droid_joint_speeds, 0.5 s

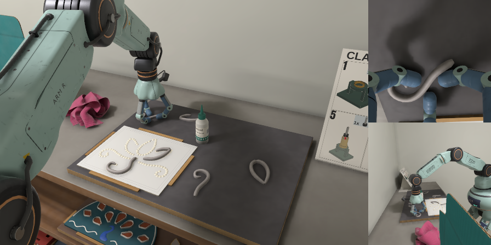R joints -1 53 61 0 57 140, 624 16 17, 0 0 -100, -75 -66 0, 25, tips 0 -20 132, 18 10 132, -17 10 133. Torso joints 244. Base. Camera -212 -310 575, 81 21 -54, 23 -97 -4

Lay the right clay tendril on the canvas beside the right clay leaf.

[0.00, 0.00, 0.00, 0.00, 0.00, 0.00, 0.93, 0.000, 0.017, 0.000, -0.013, -0.009, 0.000, 0.013, -0.009, 0.000, 0.000, 0.000, 0.000, 0.000]
